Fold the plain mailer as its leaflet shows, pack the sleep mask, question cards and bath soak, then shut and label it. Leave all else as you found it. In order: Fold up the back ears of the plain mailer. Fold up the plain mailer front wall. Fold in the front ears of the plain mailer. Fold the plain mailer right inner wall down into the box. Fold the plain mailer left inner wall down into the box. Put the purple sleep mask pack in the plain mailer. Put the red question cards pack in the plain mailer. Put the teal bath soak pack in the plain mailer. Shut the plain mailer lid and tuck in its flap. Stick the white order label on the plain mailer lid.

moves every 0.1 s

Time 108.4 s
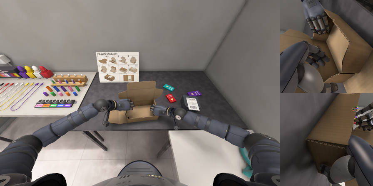C549 R529661349490565576401502485004t516539622i519558625m503558624r487558621l473557609e613600269 L473645341504588546400508494053t515489625i521420626m505423626r488422622l471420611e387603270 E500548

L468480498467490490500
L459490498470491490500
L452508498479494490500
L451525497489497491500
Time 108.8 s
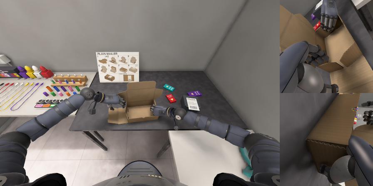C549 R529661348490565576401502485004t516539622i519558625m503558624r487558621l473557609e613600269 L457641338515599509404516478058t515490625i521417626m504416626r488416622l472414609e380595268 E500548

L459530497496499493500
L471525498499499495500
R505513502l500498499 L485515501
L496506502500500500500
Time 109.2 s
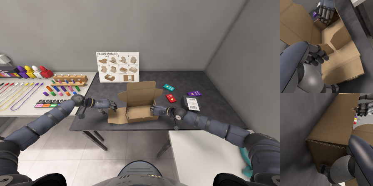C549 R529661348490565576401502485004t516539622i519558625m503558624r487558621l473557609e613600269 L444651336523597506406523475058t515490625i521417626m504416626r488416622l472414609e377597261 E500548

hold
L502501502
hold
hold
hold
